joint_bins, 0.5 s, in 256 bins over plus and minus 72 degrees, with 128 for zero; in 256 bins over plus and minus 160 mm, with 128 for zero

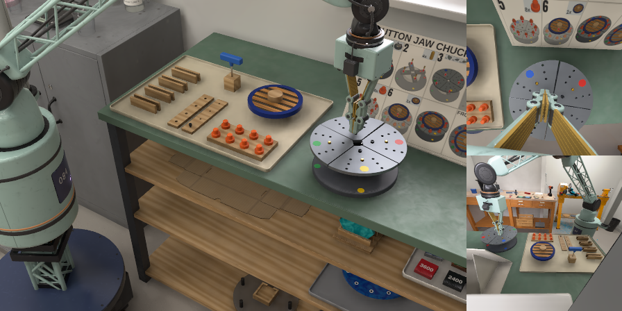R joints 2 49 67 -3 63 130, 996 -41 128, 1 -5 -100, 76 -64 4, 0. Torso joints 57. Base. Camera 778 -1314 1025, -7 78 -62, 100 6 -4

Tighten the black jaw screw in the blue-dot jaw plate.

128 128 127 128 129 189 0 128 128 128 128
